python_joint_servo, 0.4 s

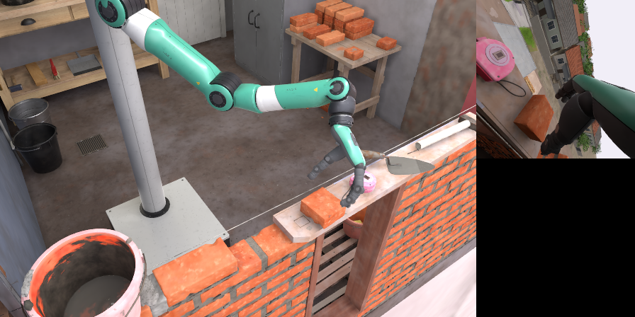R joints -34 50 58 -46 -87 7, 792 270 120, 2 -64 -77, 99 10 -5, 108, tips 21 -6 154, 30 122 155, 6 122 155. Camera 1339 -341 910, -65 38 -65, 53 85 -3
arm.servo_j([-0.590, 0.868, 1.020, -0.806, -1.526, 0.116])
arm.gripper.move(0.108)
arm.move_thumb(0.021, -0.006, 0.154)
arm.move_index(0.030, 0.122, 0.155)
arm.move_middle(0.006, 0.122, 0.155)

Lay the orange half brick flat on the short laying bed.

arm.servo_j([-0.576, 0.826, 0.973, -0.806, -1.454, 0.172])
arm.gripper.move(0.101)
arm.move_thumb(0.021, -0.002, 0.154)
arm.move_index(0.030, 0.119, 0.155)
arm.move_middle(0.006, 0.119, 0.155)
